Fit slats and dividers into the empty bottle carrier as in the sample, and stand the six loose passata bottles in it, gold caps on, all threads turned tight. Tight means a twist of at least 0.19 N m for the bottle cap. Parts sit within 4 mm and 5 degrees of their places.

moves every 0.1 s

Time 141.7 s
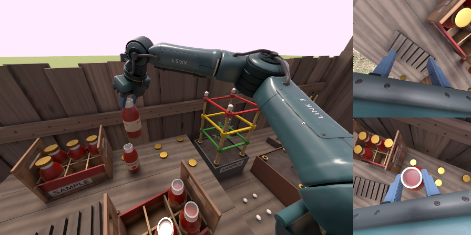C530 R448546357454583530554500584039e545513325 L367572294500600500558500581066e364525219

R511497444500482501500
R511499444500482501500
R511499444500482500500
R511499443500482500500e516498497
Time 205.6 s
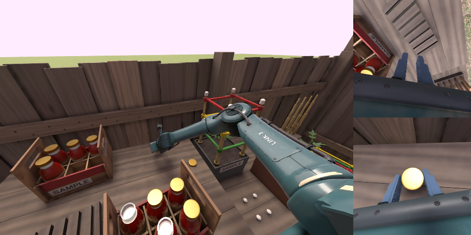C530 R464626383460573555581500559044e546546332 L388573286500600500466500406019e362534216

R501473451499474500500e536477498
R501473451499474500500e531478497 Le500501499
R501474450499474499500e527477495
R501471451500474500500e522475494
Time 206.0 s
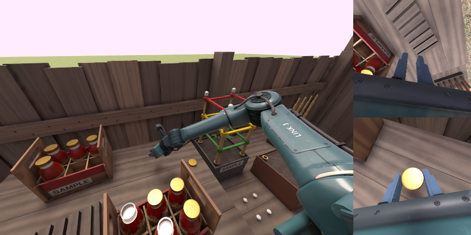C530 R465614362443574536553500585044e560536330 L388573286500600500466500406019e363534216

R503474450500474500500e521479493
R503473450500474500500e523483492
R502473450499474500500e520485492
R502472449499473500500
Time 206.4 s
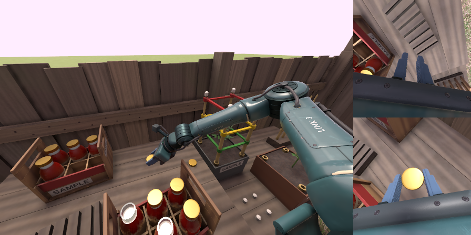C530 R466603340434574512518499598044e569529327 L388573285500600500466500406019e362534216

R502472449500473500500
R504472449500474500500
R504472449499474500500
R505473450499474500500
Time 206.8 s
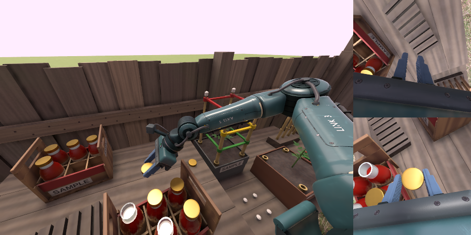C530 R468591319434574487480499598044e575527325 L388573286500600500466500406019e362534216

R505474452499474500500
R505475455499476500500
R504480465500481500500e495496501
R502487477500488500500
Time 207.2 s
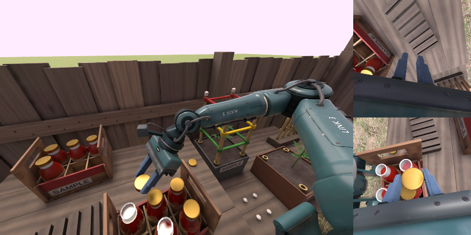C530 R470580300443575466448499586044e575527325 L388573286500600500466500406019e363534216

R501494488499494500500
R500498496
hold
hold
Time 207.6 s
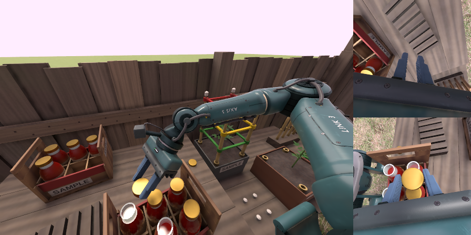C530 R470579297445574462444500583044e574527325 L388573286500600500466500406019e363534216

R491502494
R482505488
R477510484
R477516485501500501500
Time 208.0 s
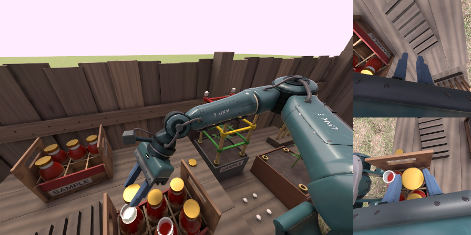C530 R464581293445575462444500583044e567526327 L389573286500600500466500406019e363534216

R486523490
R495527496
R500523500
R501516501e495505501
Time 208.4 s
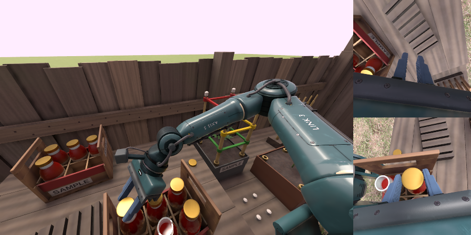C530 R460591290444574463444499583044e560529329 L388573285500600500466500406019e363534216

R500512500e496501501
R500509500
R500505500
hold
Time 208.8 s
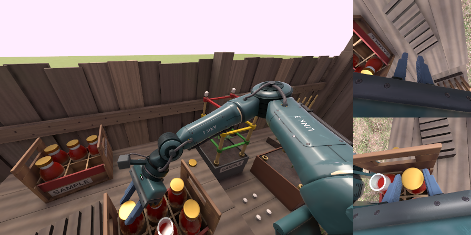C530 R460595290444574463444499583044e559530329 L388573286500600500466500406019e363534216

R500501500
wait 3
R500500500500500500510
R500500500500500500506
hold
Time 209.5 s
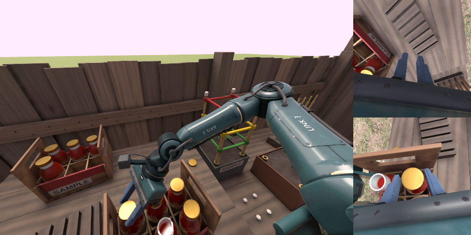C530 R460595290444574463444499583050e559530329 L388573285500600500466500406019e363534216

hold
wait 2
R500491500
R500484500501498499500
R501488499503488496500
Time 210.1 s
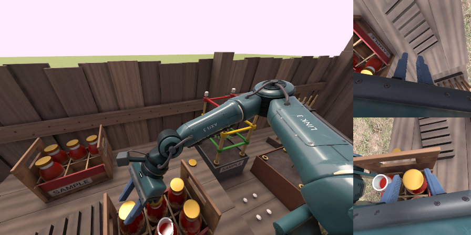C530 R460592290445575463443499582050e560529329 L388573286500600500466500406019e363534216

R502497497506476493469
R503502496509467492500
R504502498511462492500
R505502499513459493500e459495499
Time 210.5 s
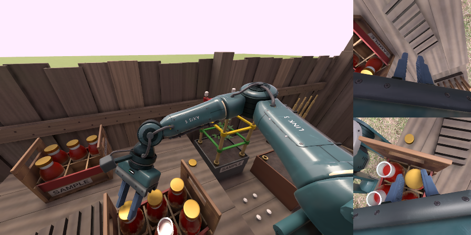C530 R462591289473585454413499549032e548531330 L388573286500600500466500406019e363534216

R504502500515459495500e458488495
R503501501516459497500
R502501502516459499500
R501501503515460502500
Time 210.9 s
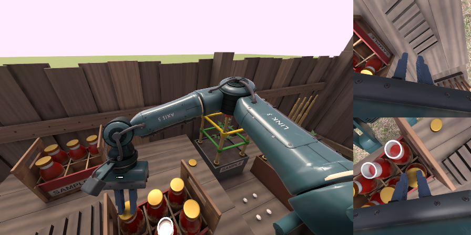C530 R463592289503595468401499489019e532527328 L389573286500600500466500406019e363534216

R500501503515460504500
R499501503514459507500e486489493
R497501503512460508500
R497500502510466509500
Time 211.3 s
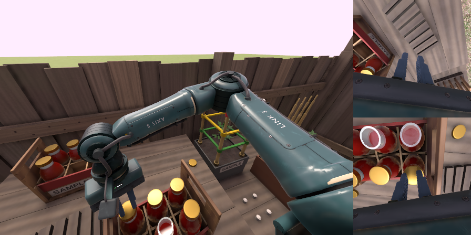C530 R463592291506600492424500435019e526523325 L389573286500600500466500406019e363534216

R497500501507473508500
R498500501504484505500
hold
R500500500
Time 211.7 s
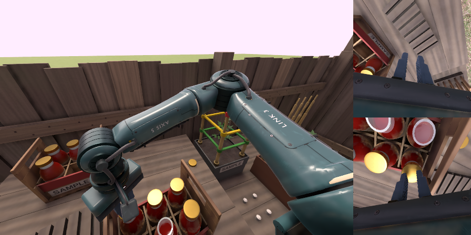C530 R462592291499600500444500417019e527522326 L388573286500600500466500406019e363534216

hold
R500501500
R500506500
R501511500500503500500
R501509500500515500500
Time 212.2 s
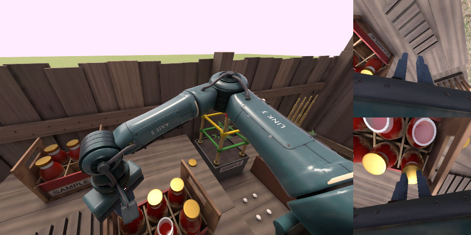C530 R462594291499600500442500418019e526523326 L388573286500600500466500406019e363534216

R501506500500529499500
R501507500500543499500e497494497
R501508500500554500500e497491496
R500509500500558500500e496492496
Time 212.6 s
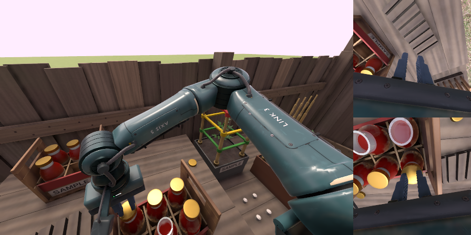C530 R461594291499600501407499463019e526520325 L388573286500600500466500406019e362534216

R500509500499559500500e496493496
R500510500499560500500
R500510500500560500500
R500511500500560500500
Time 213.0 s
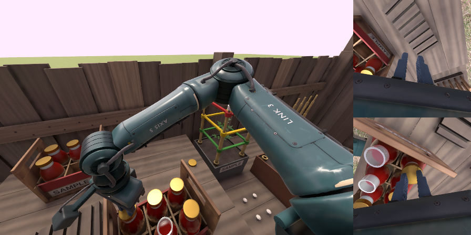C530 R461594291499600501412499548019e525516323 L388573286500600500466500406019e362534216

R500512500500559500500e494491494
R500512500500559500500e494489493
R500513500500559500500e493490493
R500514500500560500500e492491492
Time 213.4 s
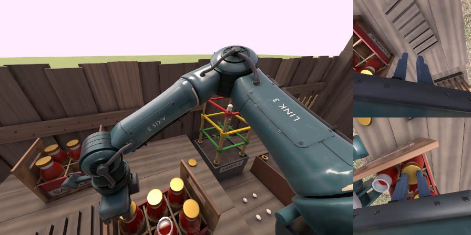C530 R461595291499600501479499598019e524510320 L388573286500600500466500406019e362534217

R500514500500560500500e491490491
R500515500500559500500e491490490
R500516501500559500500e489489489
R500516501500559500500e488489488
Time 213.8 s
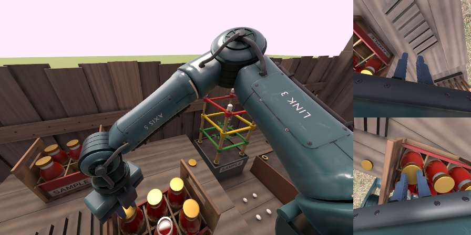C530 R461595291499600501561500579019e522503316 L388573286500600500466500406019e362534217

R500517501500560500500e487489486
R500517501499560500500e486489484
R500517501499560500500
R500517501500559499500
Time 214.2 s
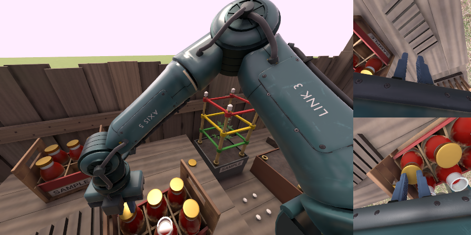C530 R461595291499600501600501504019e519496309 L388573286500600500466500406019e362534217

R500517501500558499500
R500517501500550500500
R501517501500539500500
R501517501500523499500
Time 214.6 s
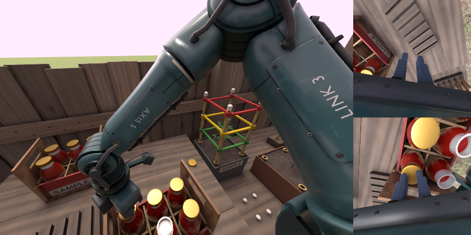C530 R461595291499600501578501437019e516490301 L388573286500600500466500406019e362534217

R501517502500509499500
hold
hold
R502510501
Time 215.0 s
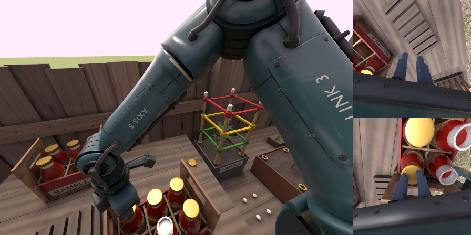C530 R461595291499600501574501432019e516490301 L388573286500600500466500406019e362534217

R501505501
R501499501
R501495500500501500531
R500495500
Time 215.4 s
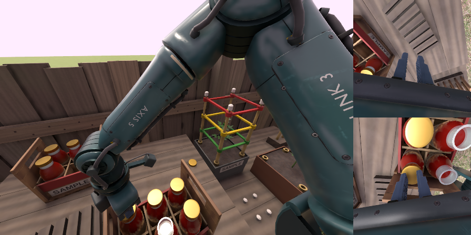C530 R462594291500600500573500432024e517489300 L389573285500600500466500406019e363534216

hold
hold
hold
hold
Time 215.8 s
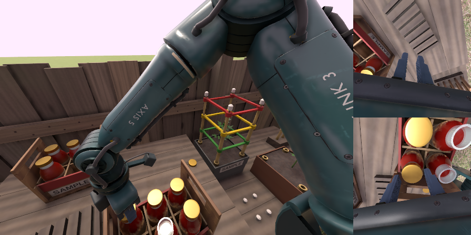C530 R461593291499600500573501431050e517489299 L388573286500600500466500406019e363534216

hold
hold
R500505500
R500509500
R500511500
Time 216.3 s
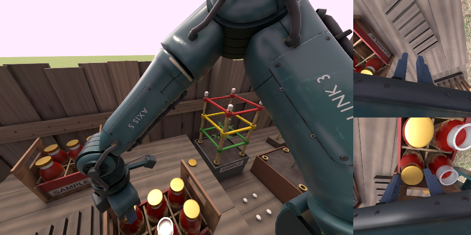C530 R461596291500600500573500431050e516490300 L388573286500600500466500406019e363534216

R500509500
R500505499
hold
R500501500
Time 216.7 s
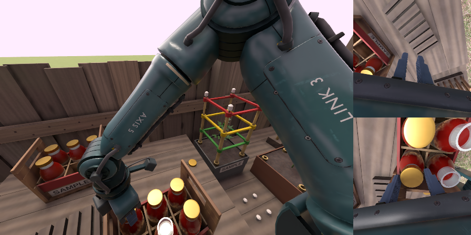C530 R461597291499600500573501431050e515491300 L388573286500600500466500406019e363534216

R500501500500500500460
R500501500500500500460
R500500500500500500460
R500500500500500500490
R500500500500500500490
R500498500500500500490
R501497500
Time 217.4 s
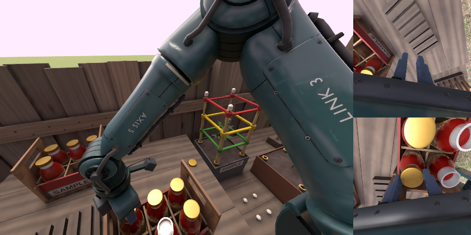C530 R461598291500600500573500431045e515491300 L389573285500600500466500406019e363534216

R502496500
R502497500
R501500500
R500502501500500500510
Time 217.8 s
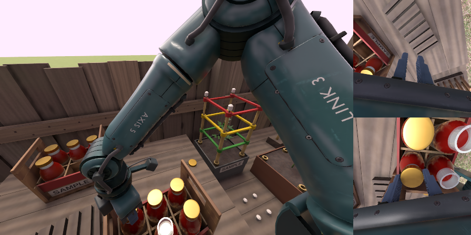C530 R462598291500600500573501431045e515490300 L388573285500600500466500406019e363534216

R500501500500500500506
hold
hold
hold
hold
